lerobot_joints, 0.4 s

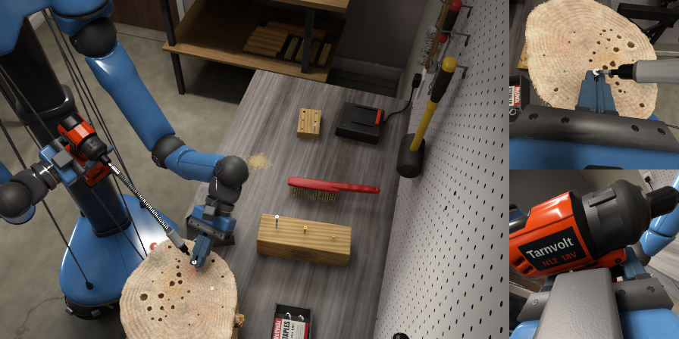R joints -23 24 120 92 -92 -3, 353 139 420, -42 91 -1, 76 35 -54, 65. L joints 21 34 94 51 -101 129, 663 255 251, 49 -63 -61, -80 -61 -1, 4. Torso joints 738. Base. Camera 1134 203 1214, -55 24 -80, 42 91 -2
{"right_j1.pos": -22.5, "right_j2.pos": 24.0, "right_j3.pos": 120.3, "right_j4.pos": 91.8, "right_j5.pos": -91.8, "right_j6.pos": -2.9, "right_grip.pos": 69, "left_j1.pos": 20.8, "left_j2.pos": 33.9, "left_j3.pos": 93.8, "left_j4.pos": 50.9, "left_j5.pos": -100.8, "left_j6.pos": 128.9, "left_grip.pos": 4, "t1.pos": 738.3, "forward.pos": 0.0, "left.pos": 0.0, "turn_left.pos": 0.0}

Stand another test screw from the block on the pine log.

{"right_j1.pos": -22.5, "right_j2.pos": 22.7, "right_j3.pos": 121.1, "right_j4.pos": 91.6, "right_j5.pos": -92.2, "right_j6.pos": -3.6, "right_grip.pos": 68, "left_j1.pos": 20.7, "left_j2.pos": 33.8, "left_j3.pos": 93.9, "left_j4.pos": 50.7, "left_j5.pos": -100.9, "left_j6.pos": 129.0, "left_grip.pos": 0, "t1.pos": 738.6, "forward.pos": -0.1, "left.pos": 0.0, "turn_left.pos": 0.0}
